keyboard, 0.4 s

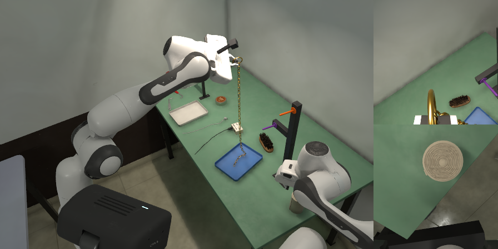R 323 992 641, -3 100 10, 88 7 -47, 80. L 114 581 970, 85 47 23, 1 41 -91, 4. Camera 1201, -8 67 74, 99 13 0

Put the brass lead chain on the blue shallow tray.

L> d7 f71 w4 k4 q1 j1 x4
